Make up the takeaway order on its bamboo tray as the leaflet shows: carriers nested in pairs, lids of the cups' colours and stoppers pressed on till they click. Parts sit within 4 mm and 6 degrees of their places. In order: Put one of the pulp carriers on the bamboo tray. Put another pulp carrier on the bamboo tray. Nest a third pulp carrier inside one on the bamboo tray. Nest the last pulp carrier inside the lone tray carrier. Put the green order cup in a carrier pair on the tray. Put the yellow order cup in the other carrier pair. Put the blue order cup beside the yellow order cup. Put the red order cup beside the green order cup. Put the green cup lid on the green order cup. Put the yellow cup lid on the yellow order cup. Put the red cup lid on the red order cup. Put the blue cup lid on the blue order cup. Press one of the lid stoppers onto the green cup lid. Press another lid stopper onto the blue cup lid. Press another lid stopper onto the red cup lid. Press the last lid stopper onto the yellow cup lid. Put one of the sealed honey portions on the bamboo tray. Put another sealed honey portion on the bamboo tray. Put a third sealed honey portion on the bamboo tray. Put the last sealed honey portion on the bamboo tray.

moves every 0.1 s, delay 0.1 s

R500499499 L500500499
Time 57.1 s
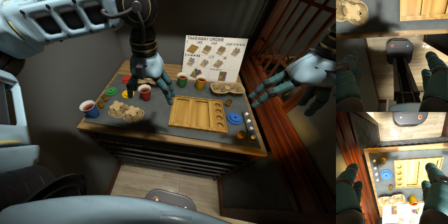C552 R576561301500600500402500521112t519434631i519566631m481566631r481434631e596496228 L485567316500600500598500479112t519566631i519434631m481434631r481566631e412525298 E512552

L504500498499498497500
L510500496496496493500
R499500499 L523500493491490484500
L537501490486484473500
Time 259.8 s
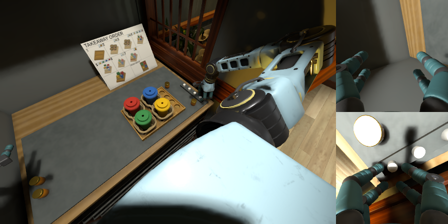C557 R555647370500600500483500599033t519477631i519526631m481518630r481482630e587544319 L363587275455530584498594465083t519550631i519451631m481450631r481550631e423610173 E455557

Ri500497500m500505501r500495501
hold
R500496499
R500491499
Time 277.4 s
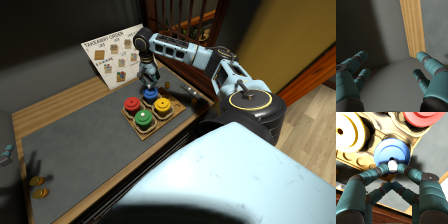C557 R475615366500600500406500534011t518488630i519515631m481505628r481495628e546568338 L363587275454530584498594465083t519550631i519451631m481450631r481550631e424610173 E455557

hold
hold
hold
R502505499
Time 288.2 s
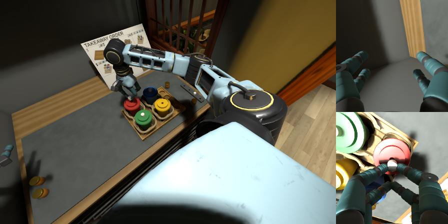C557 R452615346499600500406499534011t518487631i519514631m481504628r481494628e528572337 L363587275455530584498594465083t519550631i519451631m481450631r481550631e424610173 E455557

hold
R501505499
R502511499500499499500e499500500
R502513499
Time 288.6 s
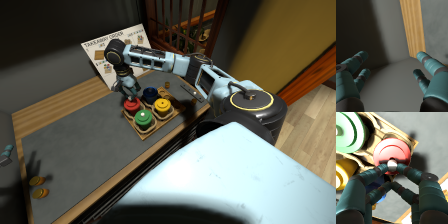C557 R452616346500600500406500533011t518487631i519514631m481504628r481494628e528572337 L363587275455530584498594465083t519550631i519451631m481450631r481550631e424610173 E455557

R501512499
R501510499
R501510499
R501509499
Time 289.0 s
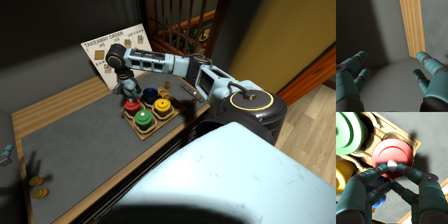C557 R452620346500600500406500533011t518487631i519514631m481504628r481494628e528572337 L363587275455530584498594465083t519550631i519451631m481450631r481550631e424610173 E455557

R501509499
R501509499
R501509499
R501509500
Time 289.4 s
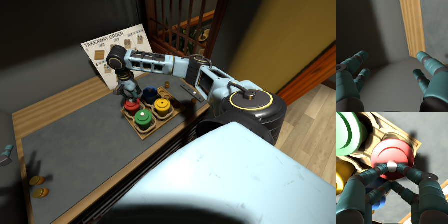C557 R452621347500600500406500533011t518487631i519514631m481504628r481494628e528573337 L363587275455530584498594465083t519550631i519451631m481450631r481550631e424610174 E455557

hold
hold
R502504499t500516493i500476488
R502500499
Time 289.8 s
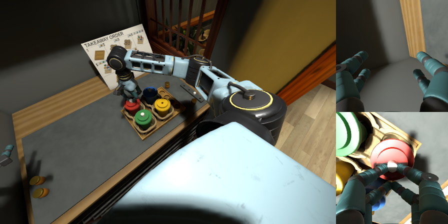C557 R452621347500600499406500533011t518488630i519514631m481504628r481494628e528573337 L363587275455530584498594465083t519550631i519451631m481450631r481550631e424610174 E455557

R502499499
Rt500512495i500481492m500488494r500512494
Rt500504499i500493498m500496498r500504498
R501500499t500499500i500501500m500501500r500499500
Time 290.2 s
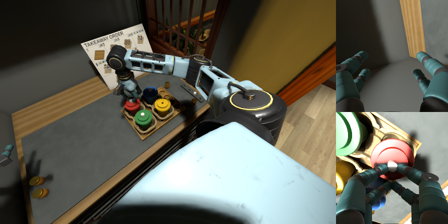C557 R452621346500600500406500533012t518487631i519515631m481505628r481493628e528573337 L363587275455530584498594465083t519550631i519451631m481450631r481550631e424610173 E455557

Rt500497500i500503500m500503500r500497500
Rt500495500i500504500m500505500r500495500
Rt500492500i500507500m500511501r500491501
Rt500494500m500512502r500490502
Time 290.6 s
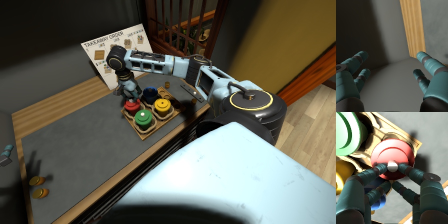C557 R452621346500600500406500533019t518484631i519518631m481508628r481490628e528573337 L363587275455530584498594465083t519550631i519451631m481450631r481550631e424610173 E455557

Rt500497500m500510502r500492502
R501498499i500503500r500494501
R502492500i500501500m500504501r500497501
R505483501i500499500r500498501
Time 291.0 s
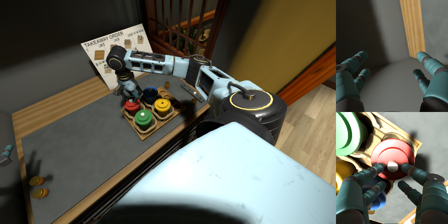C557 R452620346500600500406500533029t518479631i519524631m481519631r481480630e528573337 L363587275455530584498594465083t519550631i519451631m481450631r481550631e424610173 E455557

R515473505i500497500
R529467510t500498500i500499500m500503500r500497500
R547473517
R563485524500501500500i500501500r500498500
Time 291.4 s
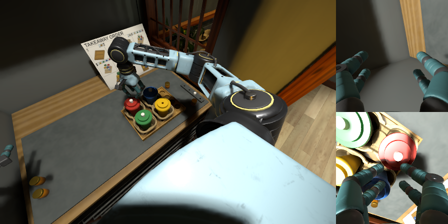C557 R460612349500600500406500533028t518478631i519522631m481522631r481478631e535570338 L363587275455530584498594465083t519550631i519451631m481450631r481550631e424610173 E455557

R572500528
R577512529
R578519529
R577522529
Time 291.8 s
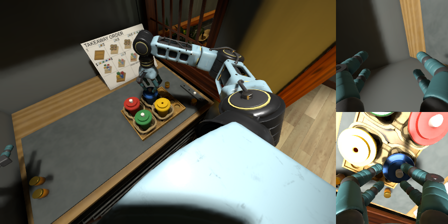C557 R482614358499600500406499534030t518477631i519523631m481523631r481477631e556566337 L363587275455530584498594465083t519550631i519451631m481450631r481550631e424610173 E455557

R576523528
R576523528
R576523528500501499500
R576523529
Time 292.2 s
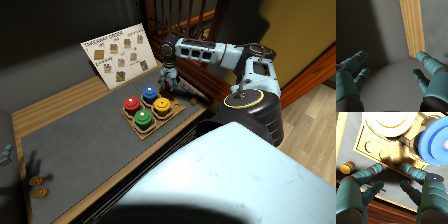C557 R506622368500600500406500534030t518477631i519523631m481523631r481477631e573559331 L363587275455530584498594465083t519550631i519451631m481450631r481550631e424610173 E455557

R576523529
R576523529
R573522527
R568520525
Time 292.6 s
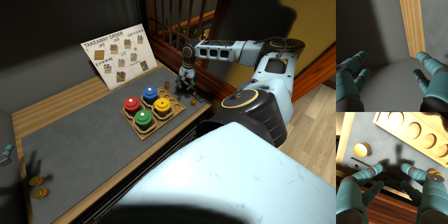C557 R529630378500600499406500534030t518477631i519523631m481523631r481477631e581551326 L363587275455530584498594465083t519550631i519451631m481450631r481550631e423610173 E455557

R554516519
R539511514
R522506507
hold
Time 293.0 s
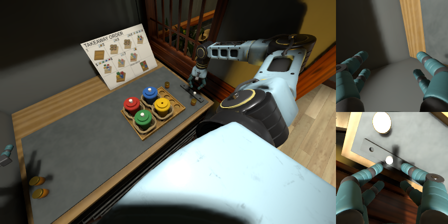C557 R544634383500600499406500534030t518477631i519523631m481523631r481477631e582549324 L363587275455530584498594465083t519550631i519451631m481450631r481550631e423610173 E455557

R504500500
hold
hold
hold
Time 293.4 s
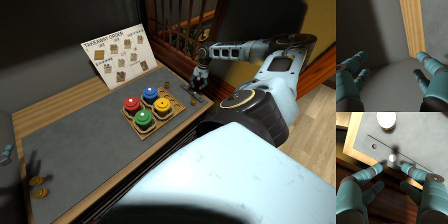C557 R545634384500600500406500534030t518477631i519523631m481523631r481477631e583549324 L363587275455530584498594465083t519550631i519451631m481450631r481550631e423610173 E455557

hold
hold
R499499498
R498499498
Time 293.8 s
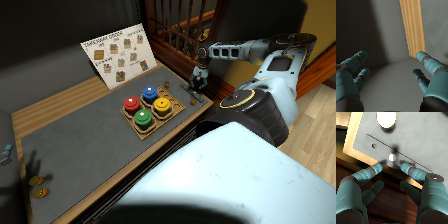C557 R545634384500600500406500534030t518477631i519523631m481523631r481477631e583549324 L363587275455530584498594465083t519550631i519451631m481450631r481550631e423610173 E455557

hold
hold
hold
R499507499501500500500
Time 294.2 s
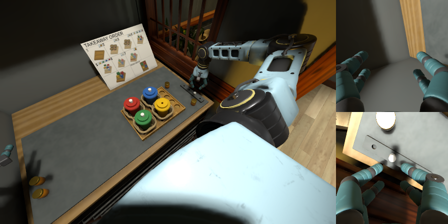C557 R544634383500600500406500534030t518477631i519523631m481523631r481477631e583549324 L363587275455530584498594465083t519550631i519451631m481450631r481550631e423610173 E455557

R499516499
R499526499
R500531499
R500527499
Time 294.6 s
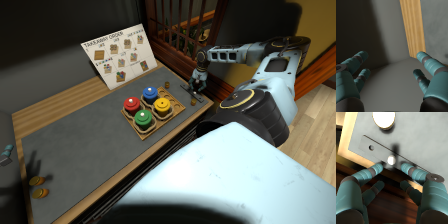C557 R544640384500600500406500534030t518477631i519523631m481523631r481477631e582551325 L363587275455530584498594465083t519550631i519451631m481450631r481550631e423610173 E455557

R500519498
R500511498
hold
hold
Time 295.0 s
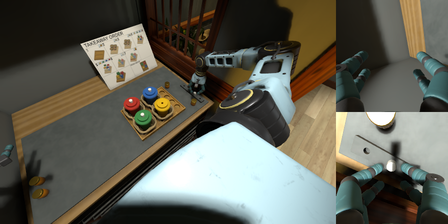C557 R544647383500600500406500534030t518477631i519523631m481523631r481477631e580555326 L363587275455530584498594465083t519550631i519451631m481450631r481550631e423610173 E455557

Rt500504500i500495500m500496500r500505500
hold
Rt500504500i500495500m500496500r500505500
Rt500504500i500495500m500496500r500505500
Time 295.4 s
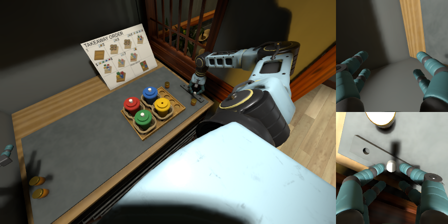C557 R544647384500600500406500534022t518481631i519519631m481520631r481481631e580555326 L363587275455530584498594465083t519550631i519451631m481450631r481550631e423610173 E455557

Rt500504500i500495500m500496500r500505500
Rt500504500i500495500m500496500r500505500
Rt500504500i500495500m500496500r500505500
Rt500499500i500500499m500496500r500505500
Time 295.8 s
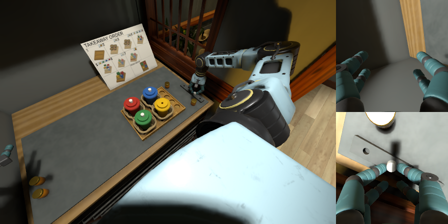C557 R544647384500600500406500534015t518484631i519515632m481515631r481487631e580555326 L363587275454530584498594465083t519550631i519451631m481450631r481550631e423610173 E455557

Ri500500499m500496500
Rm500496500
Rt500507498i500490497m500493497r500507497
Rt500513495i500481492m500486493r500515492
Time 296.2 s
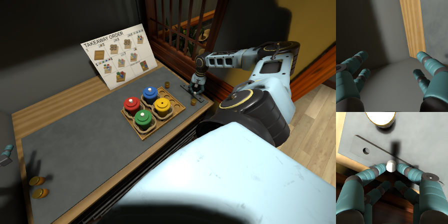C557 R544647384500600500406500534015t518484631i519515631m481511630r481491631e580555326 L363587275455530584498594465083t519550631i519451631m481450631r481550631e423610173 E455557

Rt500517493i500475488m500480489r500521488
Rm500484491
Rr500516491
hold
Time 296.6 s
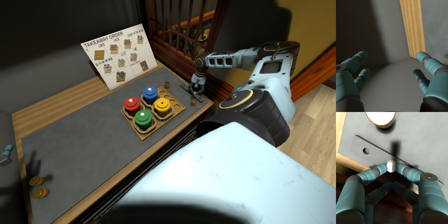C557 R544647384500600500406500534011t518486630i519513630m481507628r481496628e580555326 L363587275455530584498594465083t519550631i519451631m481450631r481550631e423610173 E455557

hold
R500489499
R500479499
R499463498
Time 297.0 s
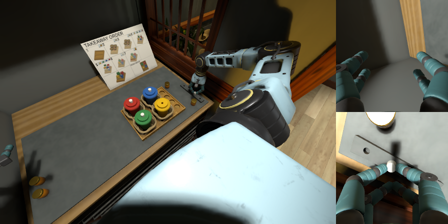C557 R544644384500600501406500534011t518486630i519513630m481507628r481496628e580554326 L363587275454530584498594465083t519550631i519451631m481450631r481550631e423610173 E455557

R496452495
R482448484
R465449472
R449455461
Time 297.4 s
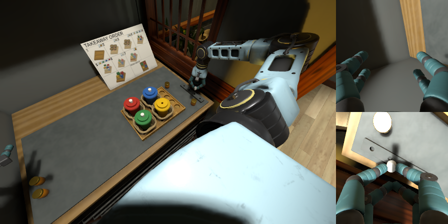C557 R539629380500600501406500534011t518486630i519513630m481507628r481496628e583547323 L363587275454530584498594465083t519550631i519451631m481450631r481550631e423610173 E455557

R439460453
R433463449
R431465447
R430466447
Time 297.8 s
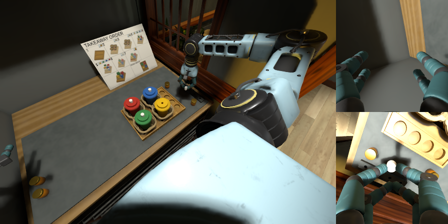C557 R520617365501600501406500534011t518486630i519513630m481507628r481496628e583548324 L363587275454530584498594465083t519550631i519451631m481450631r481550631e423610174 E455557

R431469447499499501500e472530522
R435480450e463531524
R441493455
R457508467
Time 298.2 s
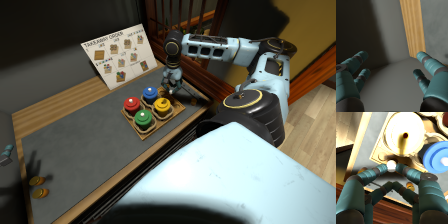C557 R499610350500600501406500534011t518486630i519513630m481507628r481496628e573557331 L363587275454530584498594465083t519550631i519451631m481450631r481550631e424610174 E455557

R474516479
R488515489
R496509495
hold
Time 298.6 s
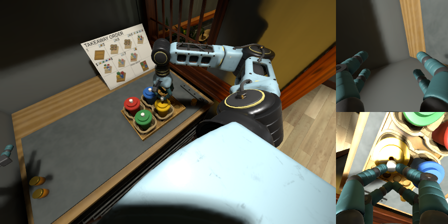C557 R492615345500600500406500534011t518486630i519513630m481507628r481496628e568561333 L363587275454530584498594465083t519550631i519451631m481450631r481550631e424610173 E455557

hold
hold
hold
hold
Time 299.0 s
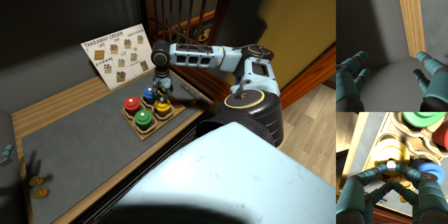C557 R492615345500600500406500534011t518486630i519513630m481507628r481496628e568562333 L363587275455530584498594465083t519550631i519451631m481450631r481550631e424610173 E455557

hold
hold
R502500499
hold
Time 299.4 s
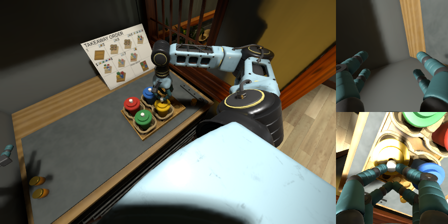C557 R492615345500600500406500534011t518486630i519513630m481507628r481496628e568561333 L363587275455530584498594465083t519550631i519451631m481450631r481550631e424610173 E455557

hold
hold
R501505499
R501510498
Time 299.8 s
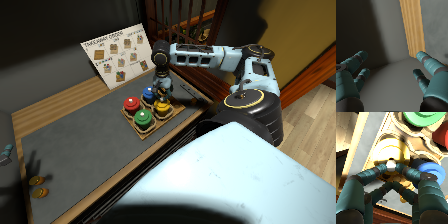C557 R493616345500600500406500534011t518486630i519513630m481507628r481496628e568561333 L363587275455530584498594465083t519550631i519451631m481450631r481550631e424610173 E455557

R501512498500500499500
R500511499
R500509499
R500509499
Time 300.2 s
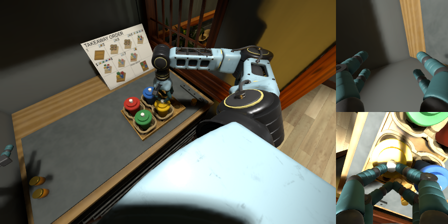C557 R493619345501600500406501534011t518486630i519513630m481507628r481496628e568563333 L363587275455530584498594465083t519550631i519451631m481450631r481550631e424610173 E455557

R501508499
R501508499
R501508499
R501509499
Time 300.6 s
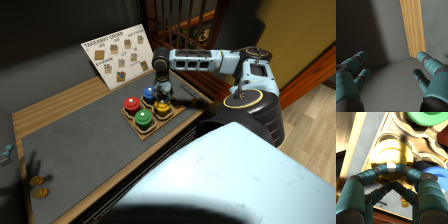C557 R492621345500600500406500533011t518486630i519513630m481507628r481496628e568563333 L363587275454530584498594465083t519550631i519451631m481450631r481550631e423610174 E455557

R501508500500500500500
hold
R501507500
hold
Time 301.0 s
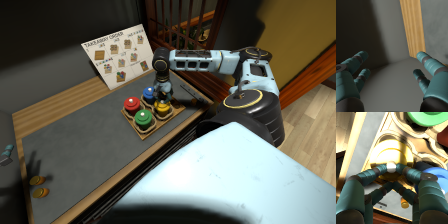C557 R492621345500600500406500533011t518486630i519513630m481507628r481496628e568563333 L363587275455530584498594465083t519550631i519451631m481450631r481550631e423610174 E455557

hold
R501503500
R501500500
R501499500
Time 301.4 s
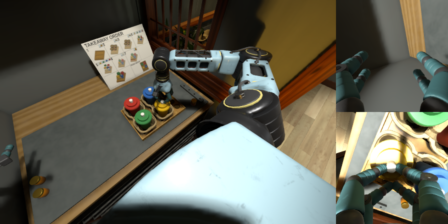C557 R492621345500600499406500533011t518486630i519513630m481507628r481496628e568563333 L363587275455530584498594465083t519550631i519451631m481450631r481550631e423610174 E455557

Rt500511496i500482492m500489494r500512494
R501499499t500504499i500494498m500496498r500504498
Rt500499500i500501500m500501500r500499500
Rt500497500i500503500m500503500r500497500
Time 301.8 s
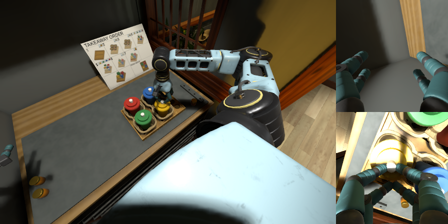C557 R493621345500600500406500533013t518485630i519514631m481508628r481495628e568563333 L363587275455530584498594465083t519550631i519451631m481450631r481550631e423610174 E455557

Rt500495500i500505500m500505500r500495500
hold
Rt500498500m500506501r500494501
Ri500502500m500507501r500491501
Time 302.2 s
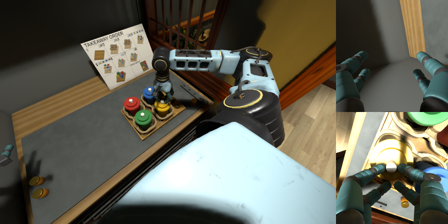C557 R493621345500600500406500533022t518480630i519518631m481512628r481490629e568563333 L363587275455530584498594465083t519550631i519451631m481450631r481550631e424610173 E455557

Ri500502500m500507502r500491502
Rt500499501m500506502r500492502
hold
Rr500497501
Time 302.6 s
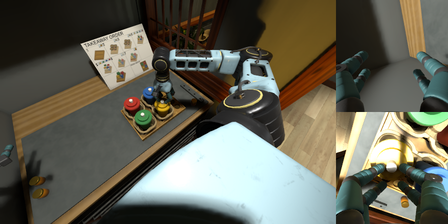C557 R493621345500600500406500533025t518479631i519520631m481519630r481481631e568563333 L363587275455530584498594465083t519550631i519451631m481450631r481550631e424610173 E455557

Ri500501500
Rm500501500
Rr500499500
R501499500
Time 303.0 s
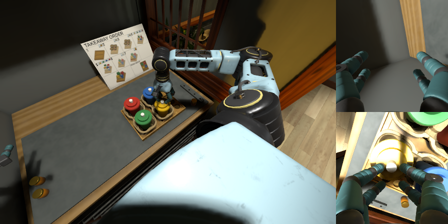C557 R493621345500600500406500533026t518479631i519521631m481520631r481480631e568563333 L363587275455530584498594465083t519550631i519451631m481450631r481550631e424610173 E455557

R501494503500498500500
R501489511500495500500
R503491529500487500500
R504496549500479500500t500496500i500504500m500504500r500496500
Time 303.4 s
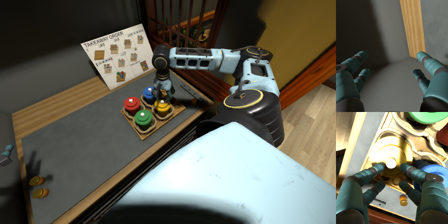C557 R493619348500600500404500528026t518479631i519521631m481521631r481479631e568562333 L363587275455530584498594465083t519550631i519451631m481450631r481550631e424610174 E455557

R506505565500472500500
R507512575500468500500m500504500r500496500
R508516580501466500500
R508519581501465500500
